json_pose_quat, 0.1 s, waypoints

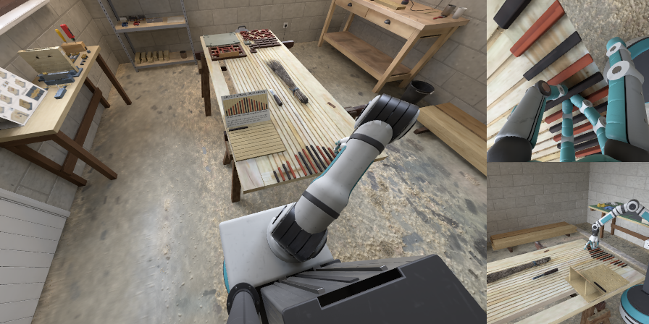R 407 -534 765, 3 -3 -100, 1 100 -3, 11, tips 0 -14 146, 92 -30 144, 7 10 145, -8 10 145, -89 -29 145. Base. Head -15 56. Camera 10 165 1539, 54 -14 -83, -26 -97 0
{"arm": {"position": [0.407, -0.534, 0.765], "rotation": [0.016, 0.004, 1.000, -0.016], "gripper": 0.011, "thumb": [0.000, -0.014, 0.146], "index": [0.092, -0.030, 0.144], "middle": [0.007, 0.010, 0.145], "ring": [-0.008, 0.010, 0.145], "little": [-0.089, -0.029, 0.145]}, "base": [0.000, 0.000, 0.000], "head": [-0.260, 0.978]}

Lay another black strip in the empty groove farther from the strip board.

{"arm": {"position": [0.407, -0.534, 0.763], "rotation": [0.018, 0.004, 1.000, -0.016], "gripper": 0.000, "thumb": [0.000, -0.005, 0.141], "middle": [0.007, 0.004, 0.142], "ring": [-0.008, 0.004, 0.142], "little": [-0.090, -0.029, 0.145]}, "head": [-0.257, 0.978]}
